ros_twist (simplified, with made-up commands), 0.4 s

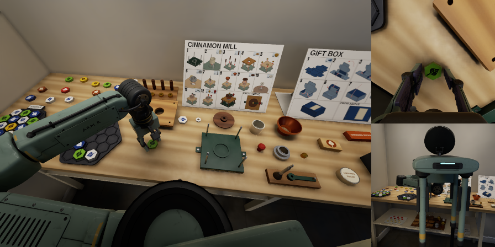R 558 71 29, 0 0 -100, 46 -89 0, 50. Base. Head -10 52. Camera 230 -13 540, 61 -11 -79, -17 -98 0

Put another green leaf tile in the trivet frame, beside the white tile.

twist: {linear: {x: 0.000, y: 0.000, z: -0.009}, angular: {x: 0.00, y: 0.00, z: 0.00}}
gripper: {position: 0.030}
cmd_vel: {linear: {x: 0.000, y: 0.000}, angular: {z: 0.000}}
head: {pan: 0.00, tilt: 0.00}
